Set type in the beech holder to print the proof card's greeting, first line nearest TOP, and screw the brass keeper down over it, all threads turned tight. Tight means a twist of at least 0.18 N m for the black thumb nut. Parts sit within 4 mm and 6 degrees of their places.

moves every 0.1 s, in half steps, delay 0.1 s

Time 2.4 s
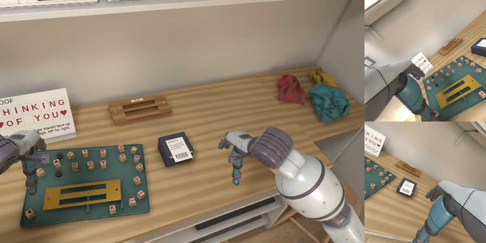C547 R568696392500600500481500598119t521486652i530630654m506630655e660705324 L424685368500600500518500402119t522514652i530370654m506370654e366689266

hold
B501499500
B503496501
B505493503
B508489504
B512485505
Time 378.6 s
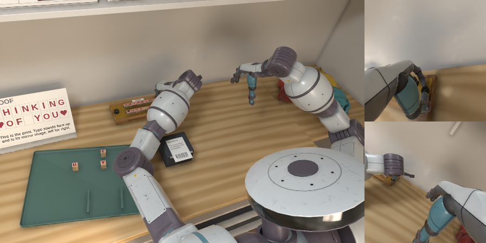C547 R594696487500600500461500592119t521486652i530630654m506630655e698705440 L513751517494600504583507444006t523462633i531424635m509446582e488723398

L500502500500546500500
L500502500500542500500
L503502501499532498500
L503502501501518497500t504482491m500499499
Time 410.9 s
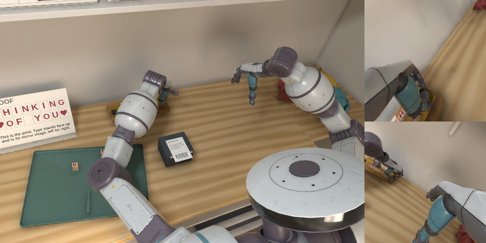C547 R595696487499600500461500592119t521486652i530630654m506630655e698705440 L513751520502600507478507403002t526458634i527427635m509445593e468723386

Lt495499500
Lt495502500i500497500
Lt495506500i499492499
Lt494511500i498488499
L486508503t493516503i498490500
Lt495514502
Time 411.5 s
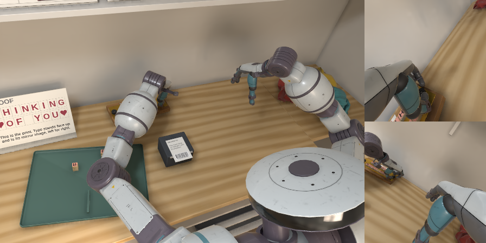C547 R594696487500600500461500592119t521486652i530630654m506630655e698705440 L512752520502600507478507403013t522464633i526417635m509445593e468723386

Lt499511501
L497506499500492500500
L494504501500472500500t502503499
L489502501500448500500t503501500
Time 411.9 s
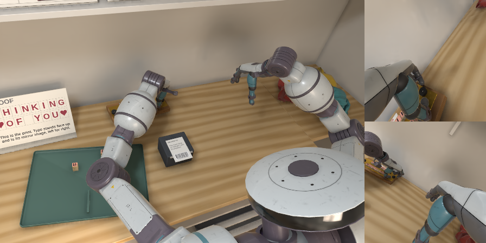C547 R594696487500600500461500592119t521486652i530630654m506630655e698705440 L511751520501600507482507402025t519475633i525414635m509445593e468723386

L491502500500426500500t504500501
L493502499500412500500t503498500e529498523
L497502499501400502500t503497500
L500500500499392503500t503496500
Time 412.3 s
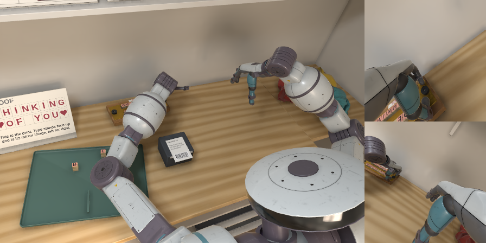C547 R594696487500600500461500592119t521486652i530630654m506630655e698705440 L509752520500600506535506406024t523474633i525414635m509445593e471724387

L502500499499404503500t501496500e581488556
L504500498500426504500t500497500
L501502497500456504500
L500504500500480504500t499500500i500501500
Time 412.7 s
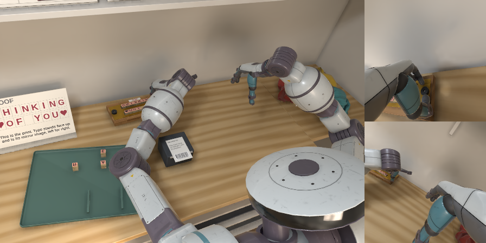C547 R594696487500600500461500592119t521486652i530630654m506630655e698705440 L509752519497600505582505443020t524470633i525414635m509445593e485722397

L498504501t500498501i501505500
Lt500494501i501508500
L498504501498500501500t500491501i501510500
Lt500490500i500505500
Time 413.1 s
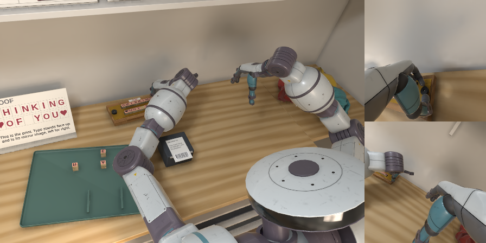C547 R594696487500600500461500592119t521486652i530630654m506630655e698705440 L509752519495600504584507447013t524466633i526420635m509445593e488722399

Lt500500501i500505500
Lt501500498i501505497m500500499
L496506500t502493495i503512494m500500496
Lt502484492i503517490
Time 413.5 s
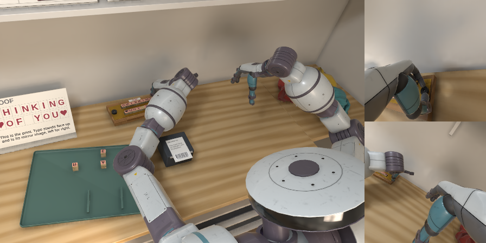C547 R594696487500600500461500592119t521486652i530630654m506630655e698705440 L509752519495600504584506447009t524465633i527425635m509445592e488721399

Lm500500496
Lt502481492i504519490m500500496
Lm500500496
Li504519490m500500496
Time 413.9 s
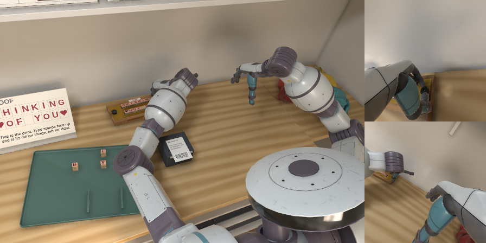C547 R594696487500600500461500592119t521486652i530630654m506630655e698705440 L509752519495600504584506446008t524464633i527425635m509445586e488722399

Lm500500496
L498504501500508500500
L496504502500520500500m500500496
L496504502500534500500
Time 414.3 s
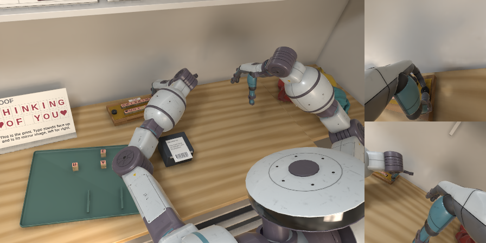C547 R594696487500600500461500592119t521486652i530630654m506630655e698705440 L509752519495600504582507443008t526464633i528425635m509445582e487722398

L496506502500544500500e453504472
L495506503500544500500
L496506502499536498500
L497506504499522498500
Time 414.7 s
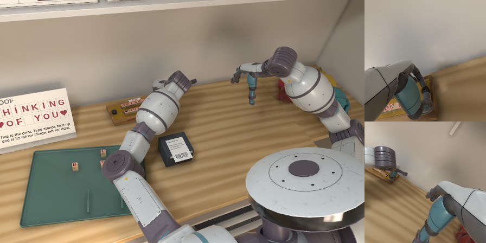C547 R594696487499600500461500592119t521486652i530630654m506630655e698705440 L509751519496600505564507423009t530464633i527425635m509445579e480722394

hold
hold
L498506501501514502500t495480491m500499499
L496506502501528502500
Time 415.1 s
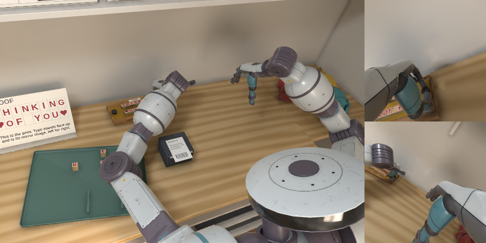C547 R594696487500600500461500592119t521486652i530630654m506630655e698705440 L509751520497600505559506419009t530464633i527425635m509445579e478723392

L496506502500544500500
L496508502500554500500
L494508501500548500500t493481490i503519489
L493508499500536500500e472500480
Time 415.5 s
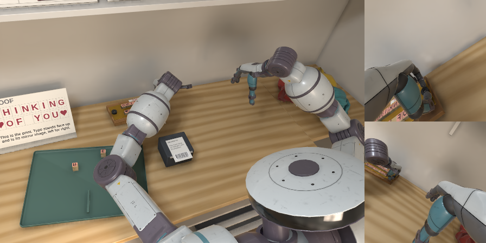C547 R594696487499600500461500592119t521486652i530630654m506630655e698705440 L509751520498600506532507406009t532464634i528425636m509444579e473723389

L492508497499522498500
hold
hold
L487506497
